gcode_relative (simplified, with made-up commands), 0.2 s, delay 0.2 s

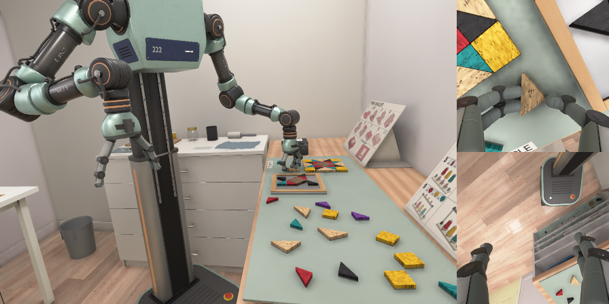R 285 -317 213, 0 0 -100, 0 100 0, 126, tips 0 -75 146, 12 74 147, -12 74 147. L 344 397 14, 0 0 -100, -12 -99 0, 31, tips 0 26 129, 12 -22 130, -12 -23 130. Base. Camera 888 -605 390, -66 72 -24, 75 66 -8

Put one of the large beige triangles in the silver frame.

T2 G91 G1 X0.8 Y-1.2 Z7.7 A0.0 B0.1 C3.3 S16.3
T2 M100 (thumb) 0.0 -1.1 -0.5
T2 M100 (index) 0.0 1.6 -0.4
